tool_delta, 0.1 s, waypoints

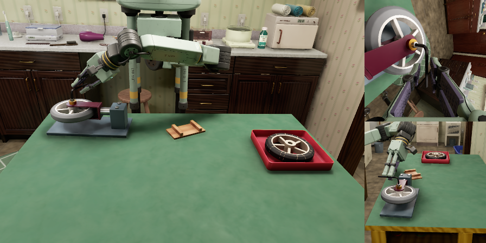R -336 342 858, -74 65 17, -61 -76 23, 20. Base. Camera 486, 2 48 88, 100 -4 0

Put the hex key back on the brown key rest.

R500500499495501501500 B500500500
